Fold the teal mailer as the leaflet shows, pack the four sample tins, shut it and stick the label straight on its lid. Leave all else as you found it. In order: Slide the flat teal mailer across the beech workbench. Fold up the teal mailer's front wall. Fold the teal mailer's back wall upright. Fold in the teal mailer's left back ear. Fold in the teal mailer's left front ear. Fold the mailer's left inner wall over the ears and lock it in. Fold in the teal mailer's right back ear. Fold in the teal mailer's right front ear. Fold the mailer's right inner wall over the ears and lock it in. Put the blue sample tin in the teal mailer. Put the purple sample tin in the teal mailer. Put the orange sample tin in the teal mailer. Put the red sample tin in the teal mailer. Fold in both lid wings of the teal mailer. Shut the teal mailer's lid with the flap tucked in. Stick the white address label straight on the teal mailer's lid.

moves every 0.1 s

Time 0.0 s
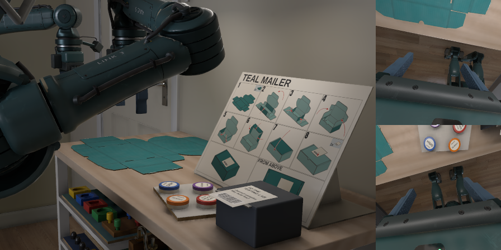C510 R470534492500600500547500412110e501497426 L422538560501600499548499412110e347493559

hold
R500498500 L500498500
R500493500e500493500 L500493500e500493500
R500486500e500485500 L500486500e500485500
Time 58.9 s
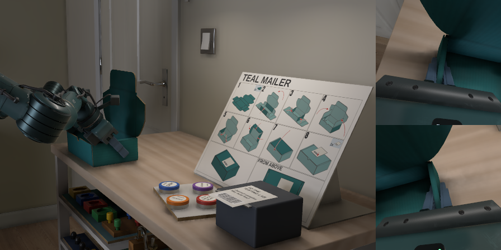C510 R455579572557575534550501413010e429536479 L429581617556576534552500415009e328555622

hold
hold
R501505502500502500497 L499503500501500498509
R501510502
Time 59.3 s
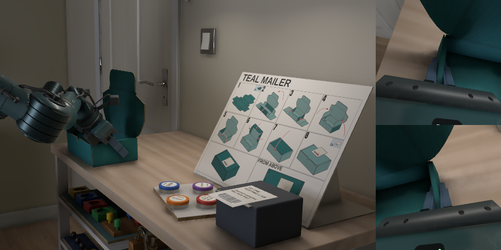C510 R455579573557575534551500414009e429536479 L428581618556576534552500415009e328555622

R501516501 L500503500
R501522501500503499509
R501526500
R500526500
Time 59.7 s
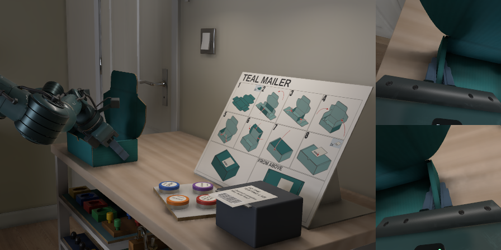C510 R455581573557575534551501414011e428537479 L428581618556576535553500415010e328555621

R500526500
R500524500 L501505499
R501513500 L501515499
R501503500e500501502 L501525499
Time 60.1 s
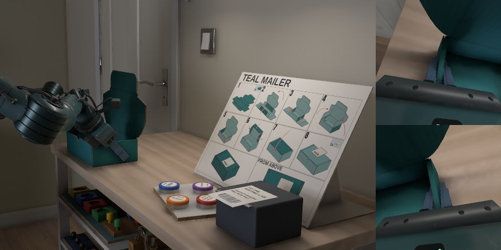C510 R455581573556576534551501414010e428537480 L428581618556575535553500415010e328555621

R501500500 L500527500
L499525500
R502503503 L499516501
R502505503 L500507501
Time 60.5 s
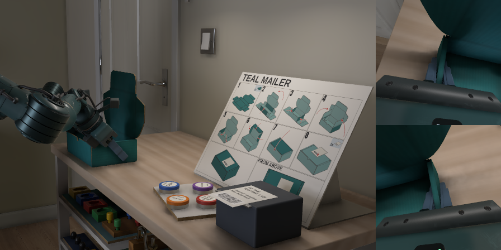C510 R455581572557576532550500413010e428536480 L428581617556576534552500415010e328555621

R503505503501502498500 L500505501
hold
hold
R502503502501502498520 L501503500502501498520
R502500502 L500500500
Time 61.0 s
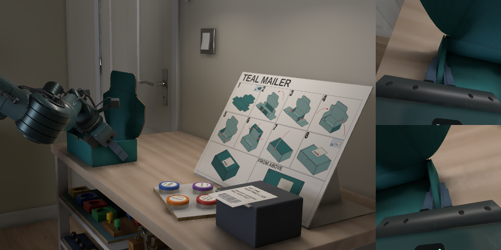C510 R455581572557576533550500413011e428536479 L428581617555576534552500415013e328555621

R501496501500499499500 L499497500500500499500
R498491499498497502513 L496492498499499502511
R492475494497498505500 L490475496497499505500e508491507
R488461488496499507511 L485460495495500507500
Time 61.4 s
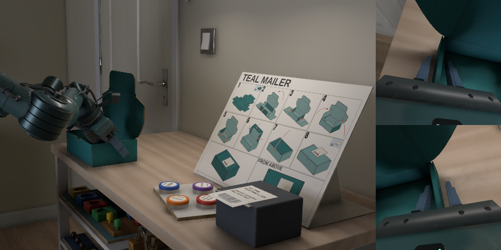C510 R453576571553579532552500415033e430534479 L426576616552579532552500415033e329554623

R494460479495500508500 L484459499496503507500
R503467470495500508518 L486467502497507506500
R514480462496500507500e505480468 L489477505498512503500
R522492458498500505513 L492485506499516501503
